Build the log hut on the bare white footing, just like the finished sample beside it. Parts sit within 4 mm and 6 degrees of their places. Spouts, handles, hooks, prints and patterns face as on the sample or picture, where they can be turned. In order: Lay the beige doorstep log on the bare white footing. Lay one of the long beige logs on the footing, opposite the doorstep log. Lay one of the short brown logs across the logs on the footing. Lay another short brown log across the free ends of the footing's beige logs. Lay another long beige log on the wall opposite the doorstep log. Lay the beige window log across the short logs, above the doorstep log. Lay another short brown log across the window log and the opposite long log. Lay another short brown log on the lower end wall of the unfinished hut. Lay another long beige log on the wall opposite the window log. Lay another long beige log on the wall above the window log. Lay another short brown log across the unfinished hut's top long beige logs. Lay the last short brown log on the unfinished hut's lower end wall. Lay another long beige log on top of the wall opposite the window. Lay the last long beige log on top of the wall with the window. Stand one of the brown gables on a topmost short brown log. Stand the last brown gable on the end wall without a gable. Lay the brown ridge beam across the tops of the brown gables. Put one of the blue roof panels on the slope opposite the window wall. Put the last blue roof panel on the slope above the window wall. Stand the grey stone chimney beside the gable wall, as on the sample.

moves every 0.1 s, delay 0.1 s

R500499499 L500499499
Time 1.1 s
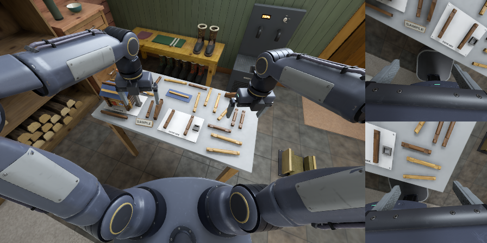C557 R560617332500600500600500502110e579534260 L461609342500600500600500503110e428535272

B502503496
B508511487
B516522474
B524533462
B530541452
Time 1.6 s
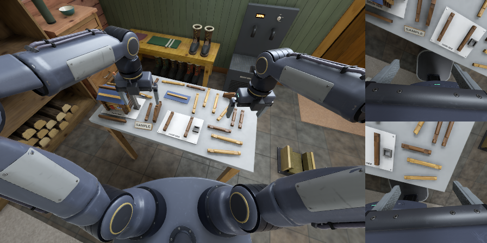C557 R560617332500600500600500503110e581534260 L460609342500600500600500503110e429535270

B534547445
B537549441
B538549440
B537548441
B532543448
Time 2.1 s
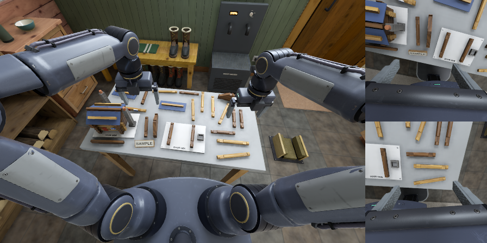C557 R560617332500600500600500502110e579534259 L461609342500600500600500503110e429535272

B527537456
B520528467
B512517480
hold
R502500498 L502499498
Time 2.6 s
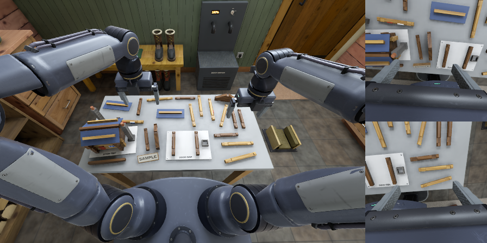C557 R561617331500600500600500503110e579534259 L461609342500600500600500503110e429535272

hold
hold
hold
hold
hold
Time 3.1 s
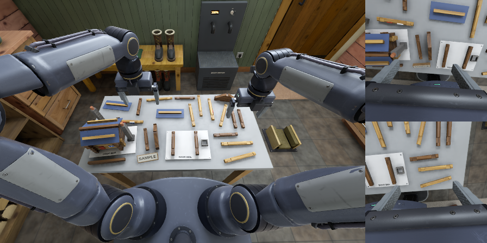C557 R560617332500600500600500503110e579534260 L461609342500600500600500503110e428535272

L505503502501500500460
L512507506501500500460
L523514511501500500460
L532519516502500500500
L539523519503500500460
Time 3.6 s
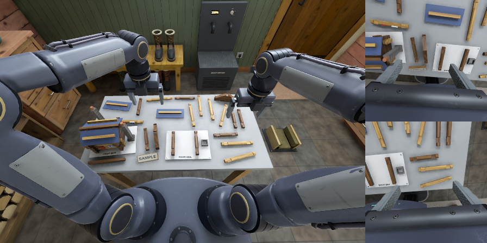C557 R560617332500600500600500503110e579534260 L470615347500600501600500503084e433536280

L541525520504500500460
L542526521504499500465
L541525521504499500500
L542526521503500499500
L541526521503500499500
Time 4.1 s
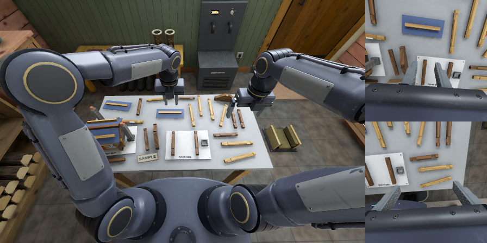C557 R560617332500600500600500503110e579534259 L492629358500600507600500503035e447542297

L541526521504500500500
L541525521504500500500
L541525520503500499500
L540526520503499499500
L540527521504499500500
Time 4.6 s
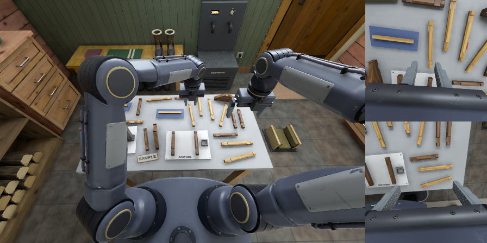C557 R560617332500600500600500503110e579534259 L517645371499599513600500505035e466554309

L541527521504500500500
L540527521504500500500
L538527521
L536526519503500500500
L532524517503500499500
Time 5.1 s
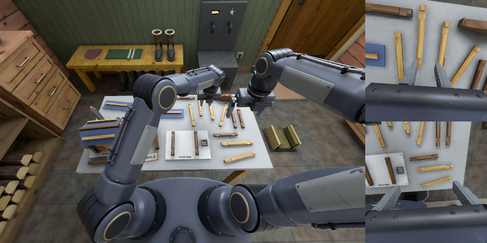C557 R560617332500600500600500503110e579534259 L536659381499599517600501505035e486575317

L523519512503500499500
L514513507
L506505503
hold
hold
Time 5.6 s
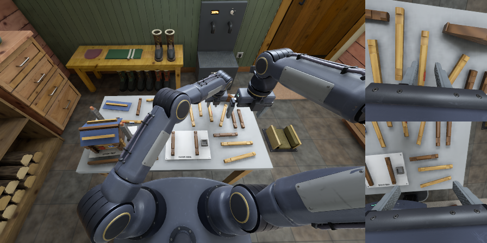C557 R560617332500600500600500503110e579534259 L543665385499598520600500505035e492585319

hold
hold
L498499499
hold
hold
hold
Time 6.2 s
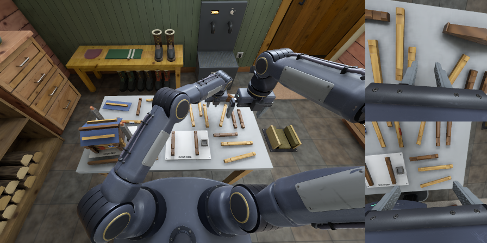C557 R560617332500600500600500503110e579534259 L543665385499598520600500505035e492585319

R500499499500497500500 L498496494499500500500
R500499498500494500500 L496494487498500500500
R501498497500490500500 L494494475496500500500
R502498497500485500500 L491496464494501500500
R503498497500482500500 L489498457493501500500
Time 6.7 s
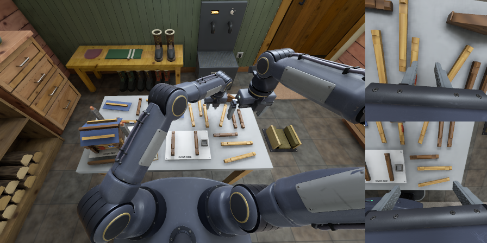C557 R561617331500600499598500517110e579534259 L541663376499599514600500504035e488576316

R503497497500481500500 L487500453492501500500
R503497497501481500500 L488501455492500500500e484479495
R503498497501481499500 L490502460493500500500e486485497
R504498496500481499500 L492503471494501500500e491491498
R503498496500481500500 L495503483
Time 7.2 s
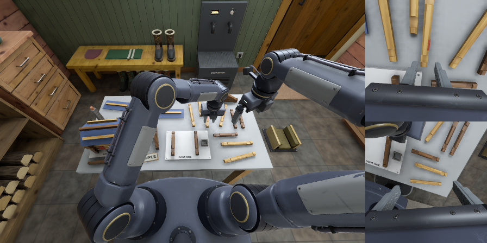C557 R563616330500600500586500551110e579534257 L535665354500600501600500503035e482566313

R503498497500481500500 L497501492498500500500
R503498497500481500500
R503498497500481500500
R503498497500481500500
R504498496500481500500
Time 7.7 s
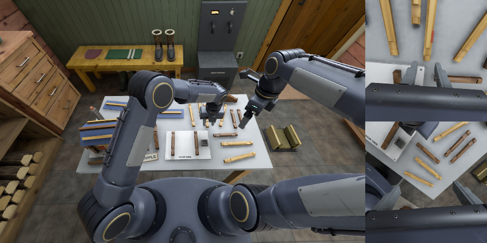C557 R566615329500600500559500581110e579534255 L535665352500600500600500503035e481565313

R504498496500481500500
R503499496500481499500
R503499497500481499500
R503499497500481500500
R503499497500481500500
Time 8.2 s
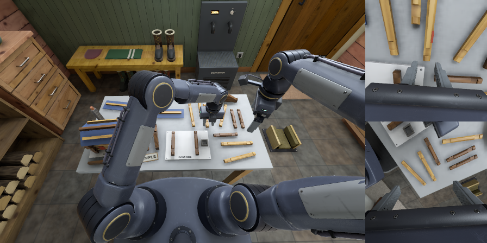C557 R568615327500600500530500595110e579534253 L535665352500600500600500503035e481565313

R503499497501481500500
R503499497501481500500
R503500496500481500500
R503500496500481500500
R503501497500482500500
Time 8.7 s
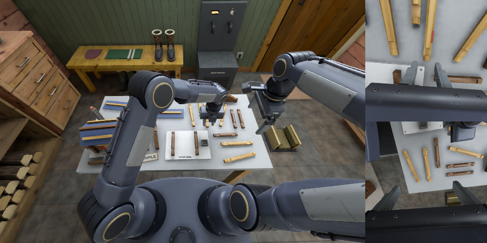C557 R570615326500600500491500600110e579534251 L535665352500600500600500503035e481565313

R503502497500484500500
R502504498500488500500
R500504498500492500500
R499502499500496499500
R499500499
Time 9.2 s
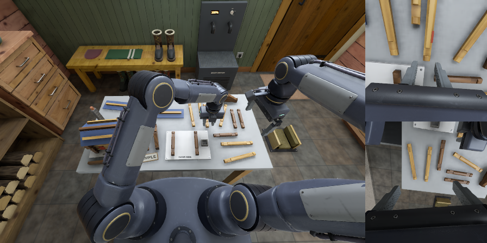C557 R571617325500600500475500597110e579534251 L535665352500600500600500503035e481565313

hold
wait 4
R499498498
hold
hold
hold
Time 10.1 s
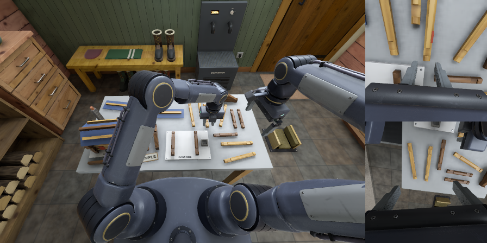C557 R571617325500600500475500597110e579534251 L535665352500600500600500503035e481565313

L500506499
L500513499
L500517500501500499500
L499515500
L499511499
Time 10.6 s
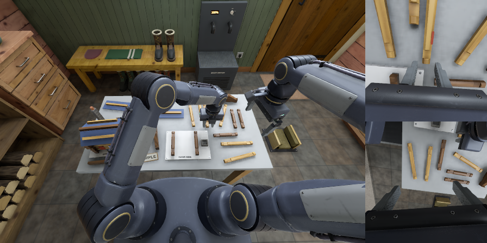C557 R571617325500600500475500597110e579534251 L535671353500600500600500503035e482568315

L499507499500500500500
hold
hold
L500499499500500500465
hold
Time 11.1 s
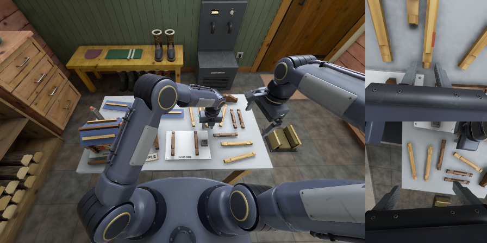C557 R571617325500600500475500597110e579534251 L535674353500600500600500503035e483569315

hold
hold
hold
hold
R499500499500500500460 L499498499
R498506497500500500460 L498492499500501500500
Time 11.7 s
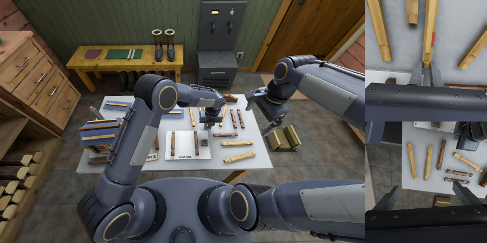C557 R571617325500600500475500597110e579534251 L535673352500600500600500503016e483569315

R498514494500500500460 L496485497500503500500
R499527489 L490480492500508500500
R500538485500500500460 L483477488500514500500
R499546483500500500460 L479480486500517500500
R499548483501500500460 L478486485500518500500
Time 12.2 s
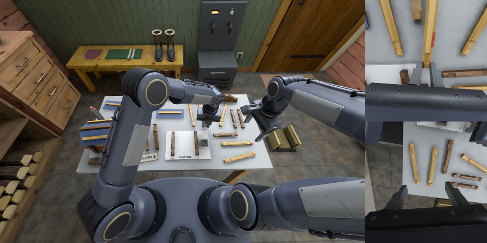C557 R571636319500600500475500597057e579534253 L528663347500600500598500481016e475561312

R499550482501500500471 L477490485500519500500
R499549481 L477492484500519500500
R499547483 L478494484500518500500
R499542485 L478495484500518500500
R499531488500500500500 L477496485500519500500
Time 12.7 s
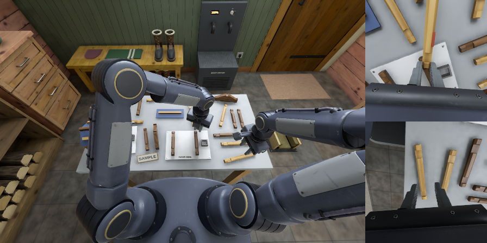C557 R571662310500600500475500597035e580536268 L516660339501600500586500448016e464553309

R499519492 L478497484500519500500
R499508496 L478498484500519501500
L478498484499518501500
R500499500 L478499485499518500500
L478500485500519500500
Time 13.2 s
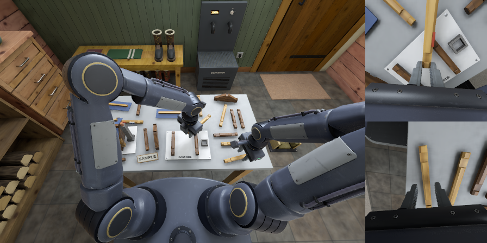C557 R571665309500600500475500597035e581537273 L505659331500600500562500422016e453549306

L477500484500519500500
L478500485500518500500
L478501485500518500500
L478502484500518500500
L478503484500518500500e480499495
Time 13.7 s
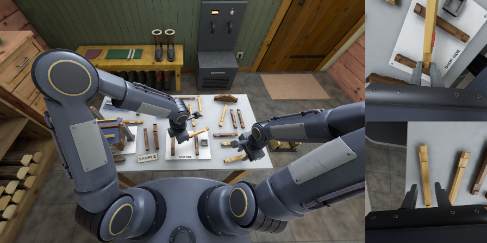C557 R571665309500600500475500597035e581537273 L494660324500600500535500406016e443546302

L478504485500518500500
L479505485500518500500
L481505487500516500500
L486505490500512500500
L492505493500507500500
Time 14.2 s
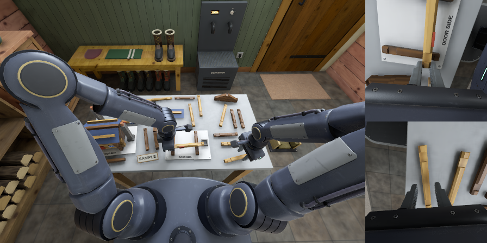C557 R571665309500600500475500597035e581537273 L484663317500600500505500400016e435546300

L496503496500503500500
L498501498500501500500
hold
L500499500
hold
hold
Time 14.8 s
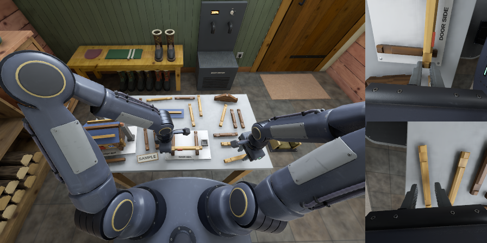C557 R571665309500600500475500597035e581537273 L483664316500600500502500400016e435546300

L500500499
R500500499
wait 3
R500507499 L499503499
R500514499 L499507499500501500500
R499517499 L499509499
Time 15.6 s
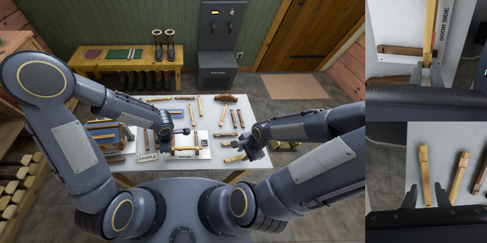C557 R571668309500600500475500597035e581538277 L483665316500600500502500400016e435547301

R499515499 L499508499
R499512499 L500505499
R500507499 L500503499
R500503499
hold
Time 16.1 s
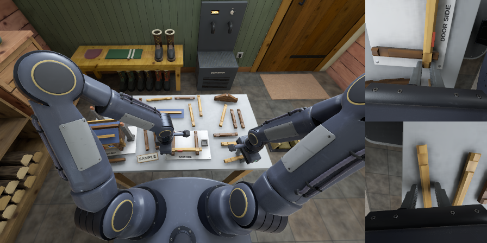C557 R571674309500600500475500597035e581541285 L483668316500600500502500400016e437548303

hold
R500499500500500500465 L500500499500500500519
hold
hold
hold
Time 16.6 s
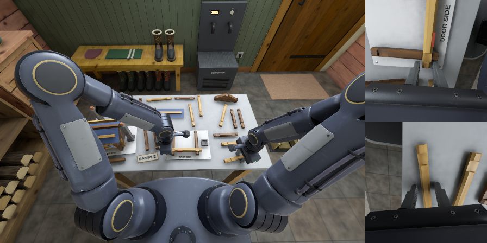C557 R571674309500600500475500597022e581541285 L483668316500600500502500400035e437548303

L499499500
hold
R499498499 L499498499
R497492500 L499493500500499500500
R493485502 L497486503500497500500
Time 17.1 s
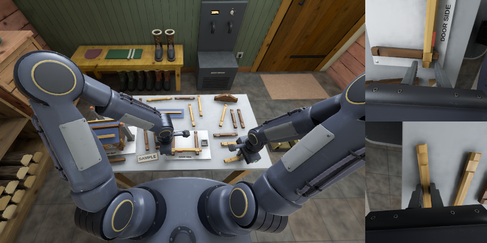C557 R570672309500600500475500597015e581540283 L482666317500600499503499400035e436547302

R481478507500502500500 L491478512500492500500
R467475513500504500500 L485475521500487500500
R456479518500504500500 L481479527500483500500
R449484521500505500500 L480484530500481500500
R448490521500505500500 L479490530500481500500
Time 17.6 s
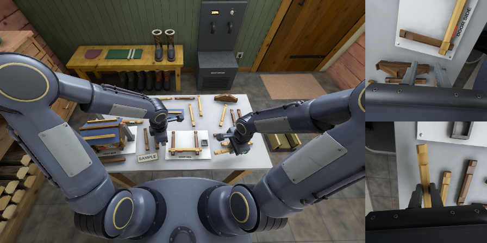C557 R553662317500600500481500598015e575537281 L475657328500600499527499404035e428544295

R447494522500505501500 L479492531500481500500
R448497522500505501500 L479494530500481500500
R448499521500505500500 L479496530501481500500
R448500521501505500500 L480497529501481500500
R448502521501505501500 L480498530500481501500
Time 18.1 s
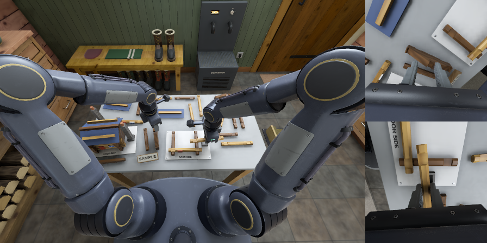C557 R522661330501600500492500600015e560541296 L463654346501600499562499421035e426546296

R451504521500505501500 L480499530500482501500
R454506519500504501500 L479500530500481500500
R468507513501503500500 L480501529501481500500
R480507508501502500500 L480501530501481500500
R492504504 L481502529501482500500
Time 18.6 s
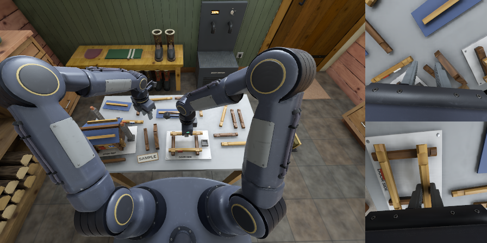C557 R504664337501600500498500600015e546547305 L453654361501600500583499445035e425551302

L480503530500481501500
L480505530500481501500
R501499499 L480506530501481500500
L480507530501482500500
L480508529500482500500
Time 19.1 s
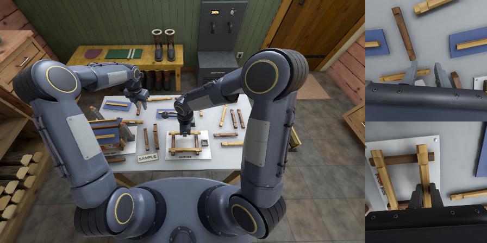C557 R503664338500600500498500600015e545547306 L442657378501600500597499477035e426559311

L481512528500482500500
L483514526501483500500
L488514518501488501500
L493512510500494501500
L498507503500498500500
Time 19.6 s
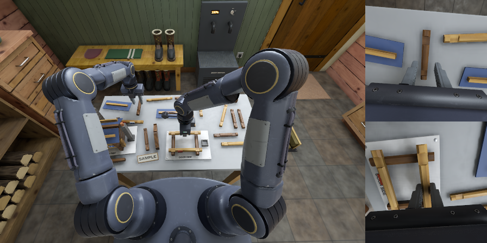C557 R503664338500600500498500600015e545547306 L434665389500600499600500502035e427570320

L500502500501499500500
hold
hold
hold
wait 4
R500503499 L500506499
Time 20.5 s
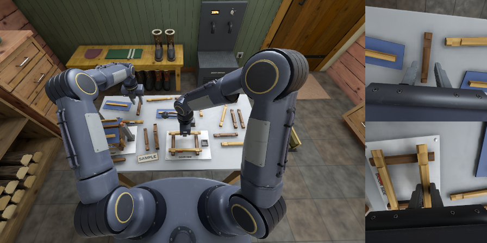C557 R503664338500600500498500600015e545547306 L434665389500600500600500503035e427570320

R500507499 L500513499
R501509499 L500516499
R501508499 L500514499
R500506499 L501511499
R500503499 L501506499
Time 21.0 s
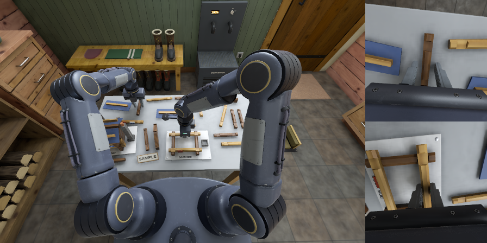C557 R503668337500600500498500600015e543549308 L434673389500600500600500503035e426574322

L501502499
hold
R500500499500500500519 L500499500500500500465
hold
L501499499
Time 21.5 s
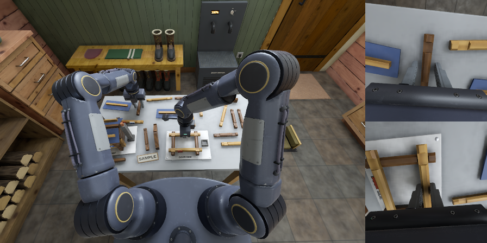C557 R503669337500600500498500600015e543549308 L434673390500600500600500503035e426574322

hold
hold
L500499499
hold
hold
R501498499 L501498499
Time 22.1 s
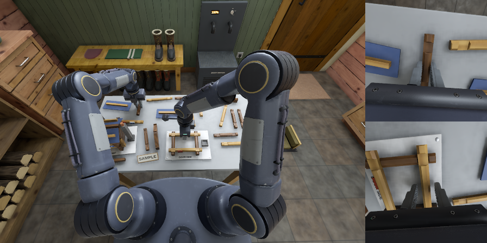C557 R503669337500600500498500600034e543549308 L434673389500600500600500503016e427574322

R503493500 L501493498
R507487500 L503486496e497494496
R520482500 L510478488
R534480500 L518472479
R546483500500499500500 L526472471
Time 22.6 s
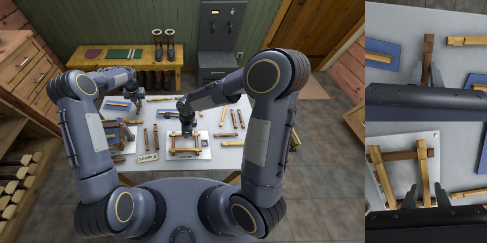C557 R511662338500600500498500600034e552545303 L438665385500600500600500503016e427567317

R551489501 L530477466
R554494502500499500500 L532482463
R554498502500499500500 L533486461
R552502502500499500500 L533490461
R552504502500499500500 L534492460
